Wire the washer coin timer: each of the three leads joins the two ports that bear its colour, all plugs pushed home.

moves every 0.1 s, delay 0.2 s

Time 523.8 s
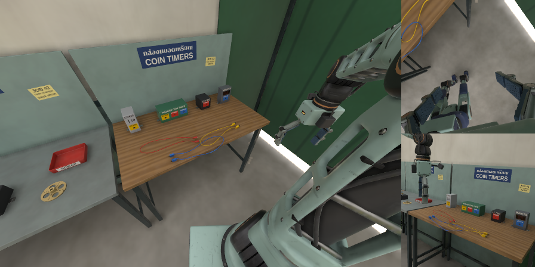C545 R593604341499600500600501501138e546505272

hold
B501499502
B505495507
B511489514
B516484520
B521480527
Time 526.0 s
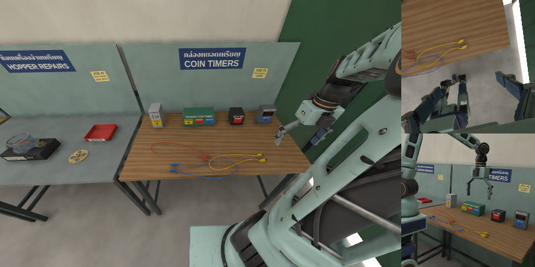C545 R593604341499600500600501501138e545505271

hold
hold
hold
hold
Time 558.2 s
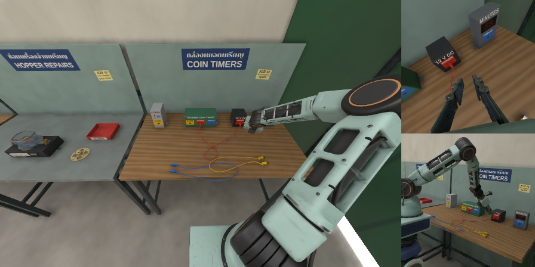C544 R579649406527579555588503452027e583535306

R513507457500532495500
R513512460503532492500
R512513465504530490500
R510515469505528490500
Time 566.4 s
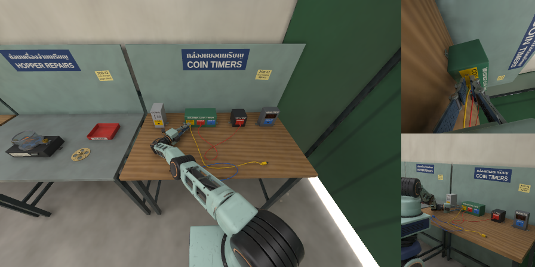C544 R475669440564504577500400504012e480628326

hold
hold
R501499509e502494507
R501498509e504486513
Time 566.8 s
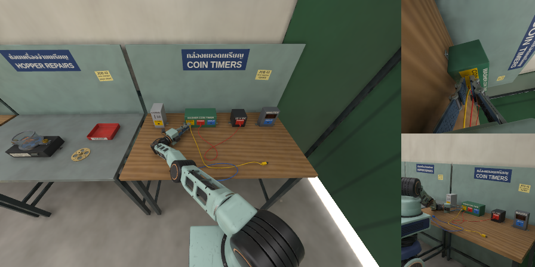C544 R475668440564503577500400504012e480629325

Re507482517
Re508482519
Re508485518
Re507488515
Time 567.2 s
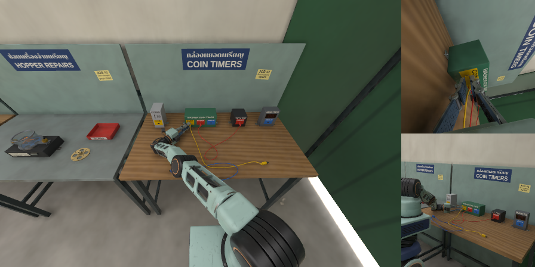C544 R475667440564503577500400504012e481624328

Re505490512
Re505492511
Re507494511
Re506495509
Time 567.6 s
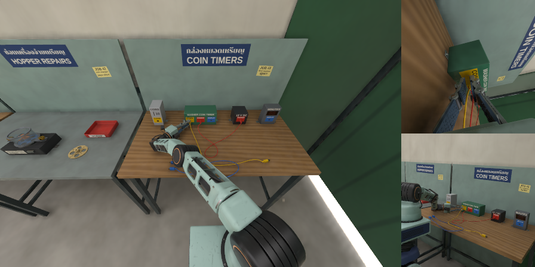C544 R475661441564503577500400504012e483613334

R501499507e504497507
Re503497505
Re503497504
hold
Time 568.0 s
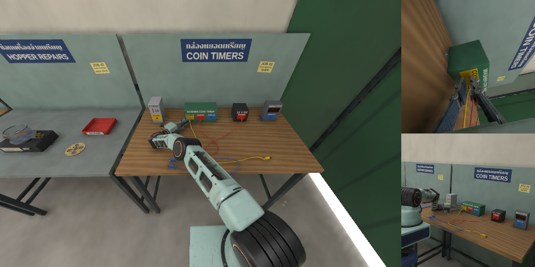C544 R475655441564503577500400504012e485606336

hold
hold
R501499509
R501499510
R501499507
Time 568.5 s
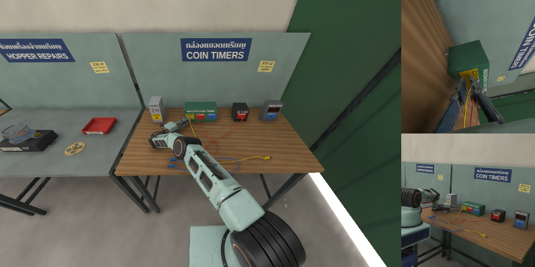C544 R475654441564503577500400504012e485606337

R501499503
R501499499
R501499496500499500500
R501499496
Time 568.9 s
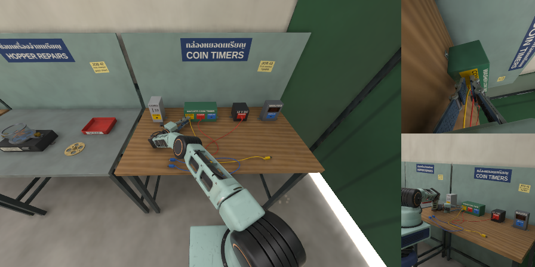C545 R475654440563503578500400504012e486605336

R501499496
hold
hold
R500499499500500500500
hold
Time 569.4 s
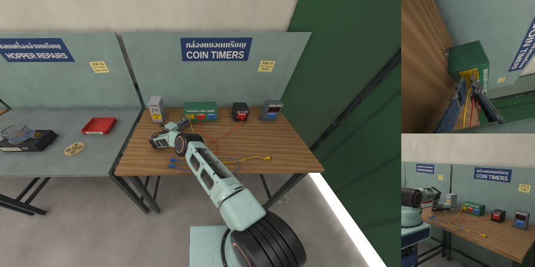C545 R475654440562503579500400504012e487602337

hold
hold
R500500500500500500500
hold
hold
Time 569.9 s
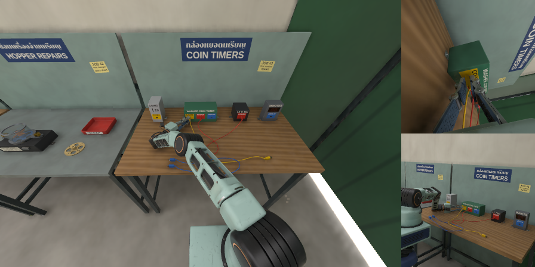C545 R475654440562503579500400504012e487602337

hold
R500500500500500500515
hold
hold
hold
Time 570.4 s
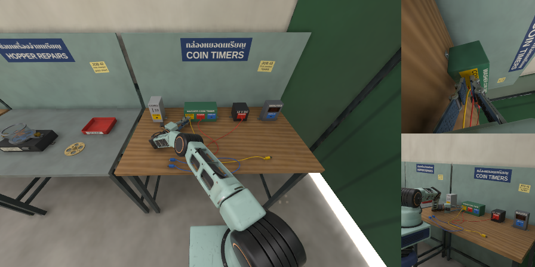C545 R475654440562503579500400504015e487602337

hold
hold
R494500493500501501500
R488499487500502501500
R484494484500501500497
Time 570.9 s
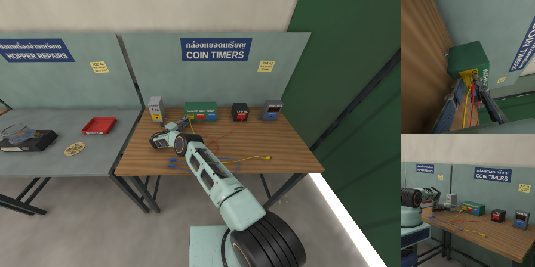C545 R475654440562503579500400504028e486602337

R486488483
R491476480499499501500
R496468477498498502500
R500469472494495506500e524437508
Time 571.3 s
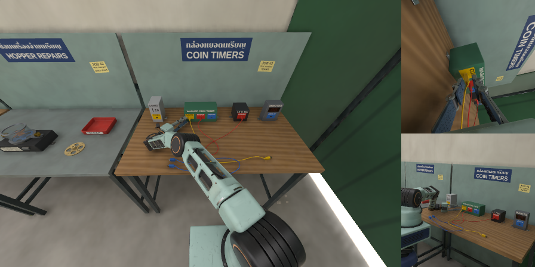C545 R469651434562503578500400504024e484599336

R500477467490491510500e535433507
R500480461487488513500e542430501
R498482455484486515500e549430494
R498482451482484517500e555434488
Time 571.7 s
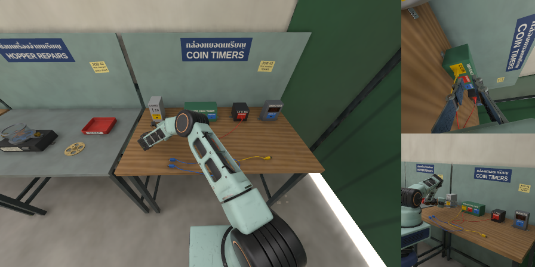C545 R468640421554515583508401513024e493573339

R498484451482483517500e559439481
R498487451481483518500e562445475
R497492453481483518500e562456472
R496498458481483517500e561467472
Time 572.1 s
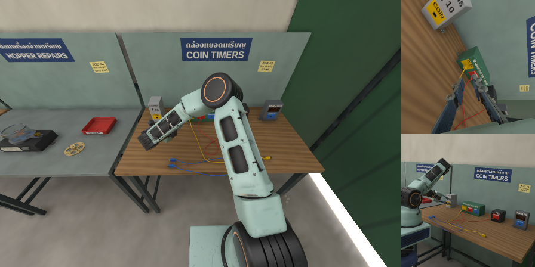C545 R467632401526546585524412540024e516544334

R496502460481482517500e561476472
R497506461481481518500e562486475
R497509463481481518500e561498480
R496511465481482518500e556508485
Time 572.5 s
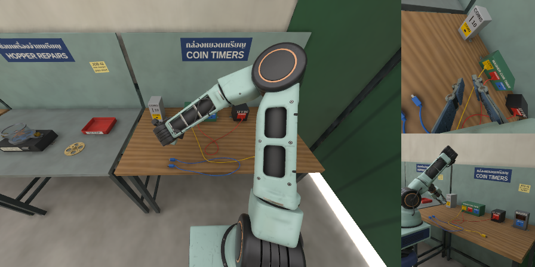C545 R466630382491570571530434569024e542529322

R496513466480482518500e550514489
R497513469481482517500e542519495
R497512475484484516500e545537506
R497513479486486515500e554563516
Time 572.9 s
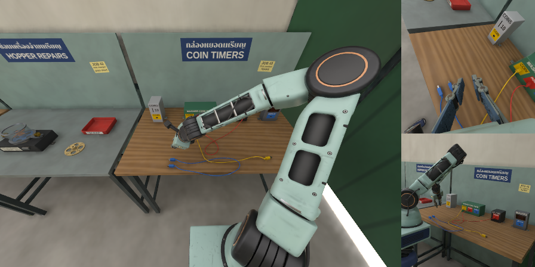C545 R464635364451579538520468593024e570533315

R497514479486487515500e557585518
R497514478486487514500e547590513
R497511482490489511500e529570506
R498508488494492507500e516546502
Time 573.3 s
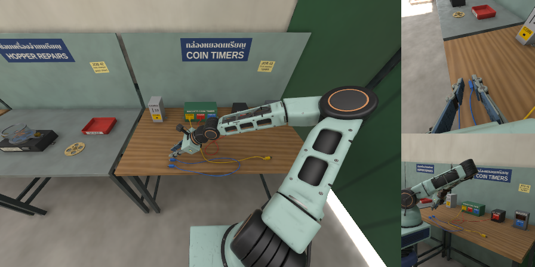C545 R463640355432572513507489599024e587554319

R499504494497496503500e506521501
Re501506501
hold
hold
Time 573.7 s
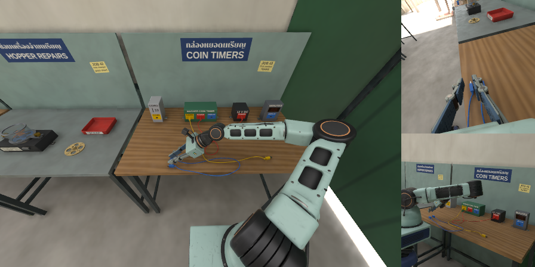C545 R462643350423564497496500600024e595576321

R500508501
R499517501499501500500
R498528502
R498534501499502500500
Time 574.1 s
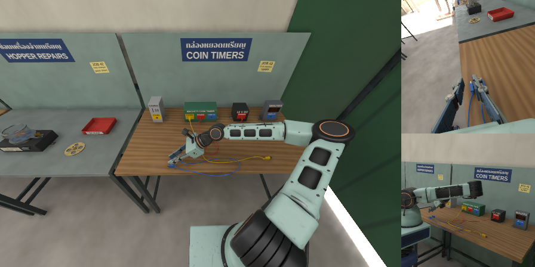C545 R462646350423564497496500600024e595577322

R499527500
R500517500
R501508501
hold
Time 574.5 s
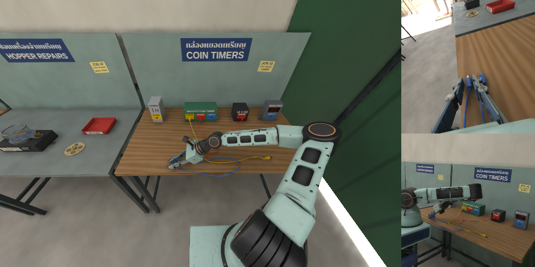C545 R461657350423564497498502600024e593581325

R501501500
hold
R501501500500500500475
hold
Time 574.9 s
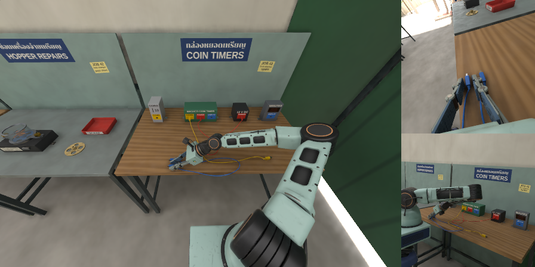C545 R461659351423564498498501600025e593582325

R500500500
hold
hold
hold
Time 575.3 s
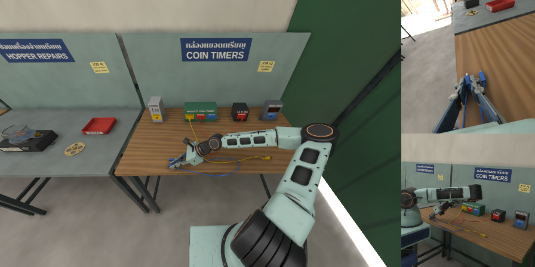C545 R462659350423564498498501600011e593582325

R500492500
R501483500
R502468501
R505457502501501499500
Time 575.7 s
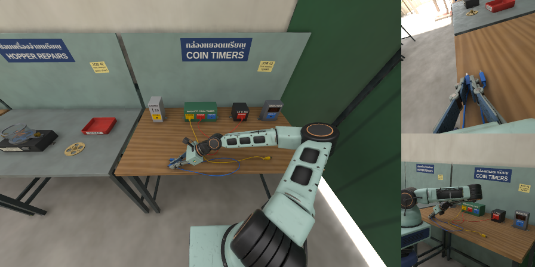C545 R462657350423564498498501600010e593580324

R515454506505503498500
R527458511509506497500e516463466
R542468515512509495500e518459454
R553477520516512493500e514451444
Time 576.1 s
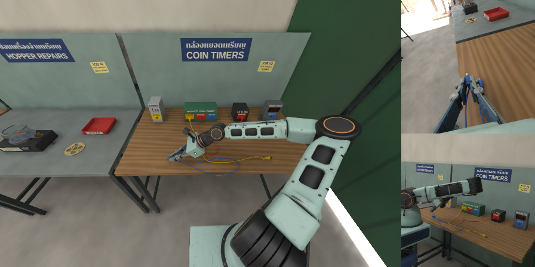C545 R465641352425566502501497600010e596569318

R559483523519513492500e504444439
R558487523519513492500e488438442
R548491519515511493500e476442454
R536494514511509494500e459443467
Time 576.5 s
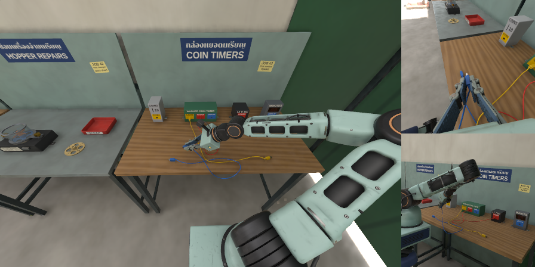C545 R489629362435568534518470594010e599541289

R530495512510508495500e440439476
R531494512510507495500e434446483
R544494520512510492500e433457490
R555495526514513490500e440470499
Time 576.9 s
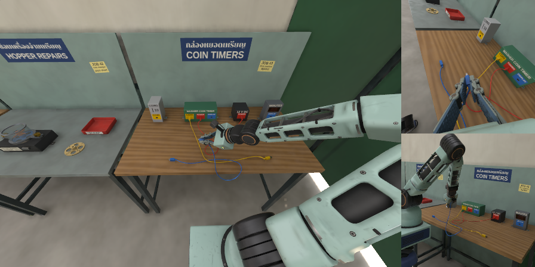C545 R504626367445566551526455585010e585523279

R559495530515515489500e459485507
R561497532515515488500
R558500532513515488500
R558503533512515488500
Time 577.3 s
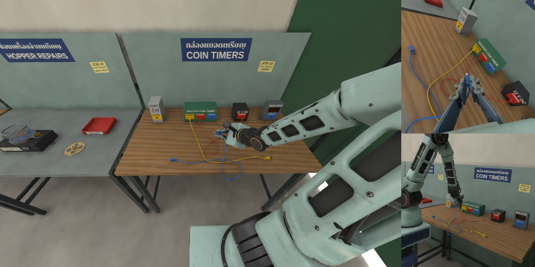C545 R529624379468558575533433567010e561510280

R557506533511515488500
R556509532509515488500
R555511533508515487500e515523537
R554512534508516487500e516528539
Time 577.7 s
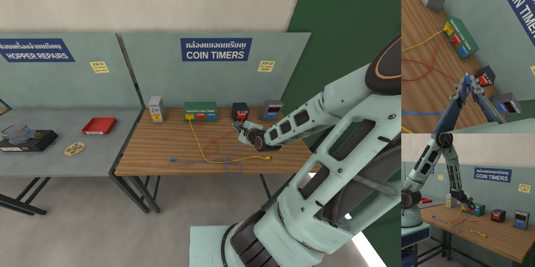C545 R555625393495547588531417546010e564516293

R553514534508516488500e513532541
R552515535507515488500
R552516536507515488500
R551517536506515489500
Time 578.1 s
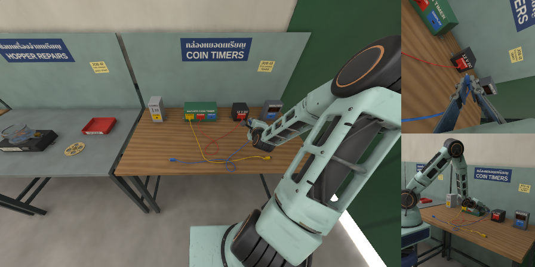C545 R576629406520535591524408530010e569525305

R551519536506516488500e507546539
R549519535505515489500
R543518531504513490500
R534515526503511492500
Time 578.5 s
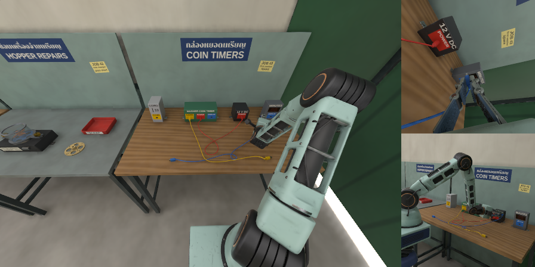C545 R600634421546520587511402517010e572541321

R523512518503508495500
R512510512502504498500
R504506505
R500504502499500500500
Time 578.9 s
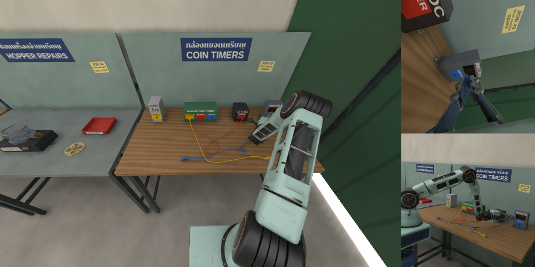C545 R616639432562508578500400510010e572558332

hold
hold
hold
R499501500
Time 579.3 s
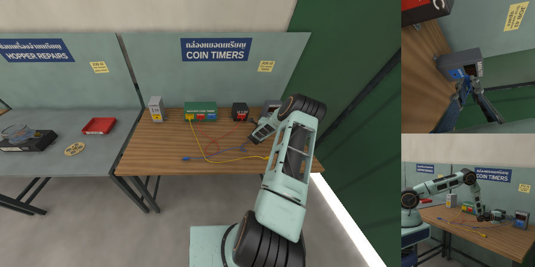C545 R617641433563507577500400510010e572560333

R499501500
R499501500
Re503502499
hold
hold
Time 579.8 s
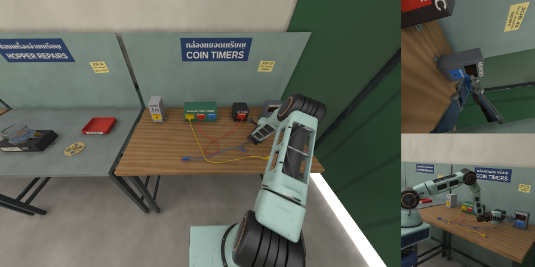C545 R617641434563508577500400510010e572560333

R500501501
R504506502
R508513504
R514520506
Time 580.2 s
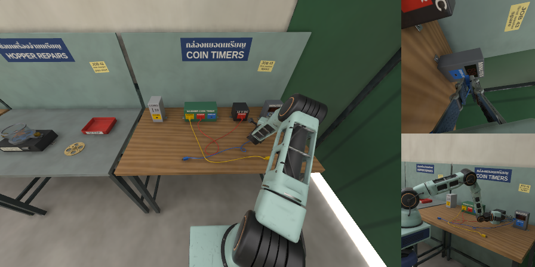C545 R617641434563508578500400510010e572561333

R517524507
R515521509500500501500
R509515510
R505507509
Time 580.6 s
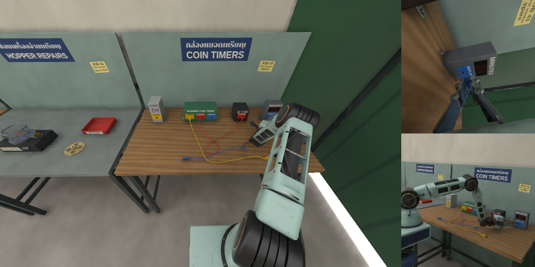C545 R623650436563508577500400510010e574569335

R501503507500500500500
R500500506501500500500
R500500507502500500500e501507501
R499501508502500500500e502509501
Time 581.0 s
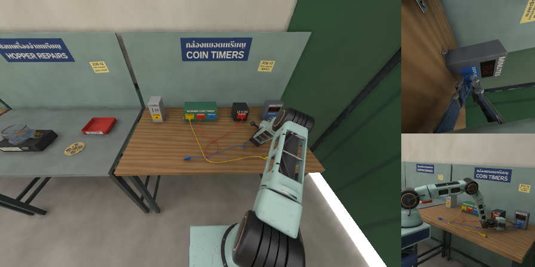C545 R625653440563507577500400509010e574575337

R499502509503500500500
hold
hold
hold
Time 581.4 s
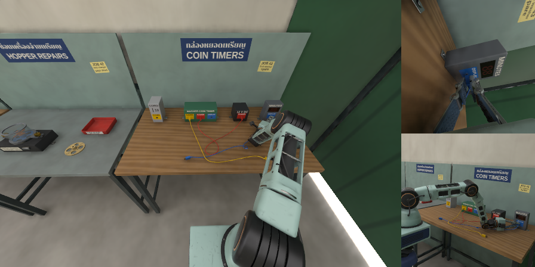C544 R625653442564504577500400505010e575579338

hold
R499501509
R499501510
R499501510501498500500
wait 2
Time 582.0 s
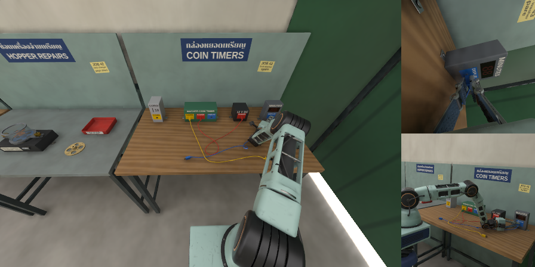C544 R625653442564504576500400505010e575579338

R499501509500499500500
hold
hold
R499501512
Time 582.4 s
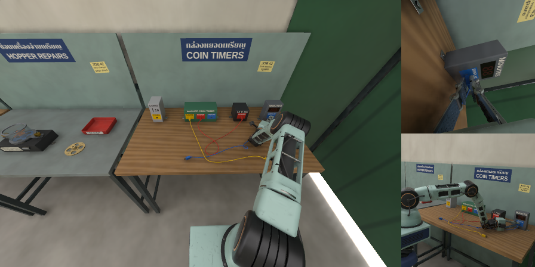C544 R625653443564504577501400505010e575579338

R498501514
R498501514
hold
hold
